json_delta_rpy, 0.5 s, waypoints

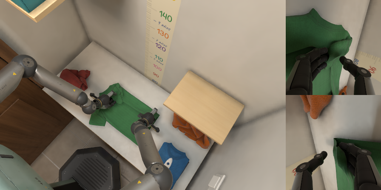R 666 -161 42, 67 0 -74, -74 1 -67, 32, tips 0 -26 145, 23 24 147, 0 24 147, -23 24 147. L 591 115 45, 67 -2 -74, 74 0 67, 32, tips 0 26 145, 23 -24 147, 0 -24 147, -23 -24 147. Base. Camera 382 -284 1176, 28 21 -94, 61 -79 1

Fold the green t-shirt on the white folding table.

{"right": {"position": {"x": -11.7, "y": 0.1, "z": 3.8}, "grip": 0.29, "thumb": {"thumb_x": 0.0, "thumb_y": -2.4, "thumb_z": 0.0}, "index": {"index_x": 0.0, "index_y": 2.2, "index_z": 0.0}, "middle": {"middle_x": 0.0, "middle_y": 2.2, "middle_z": 0.0}, "ring": {"ring_x": 0.0, "ring_y": 2.2, "ring_z": 0.0}}, "left": {"position": {"x": -11.7, "y": 0.1, "z": 3.0}, "grip": 0.29, "thumb": {"thumb_x": 0.0, "thumb_y": 2.3, "thumb_z": 0.0}, "index": {"index_x": 0.0, "index_y": -1.7, "index_z": 0.0}, "middle": {"middle_x": 0.0, "middle_y": -2.2, "middle_z": 0.0}, "ring": {"ring_x": 0.0, "ring_y": -2.2, "ring_z": 0.0}}, "base": {"forward": -0.2, "left": 0.0, "turn_left": 0.0}}
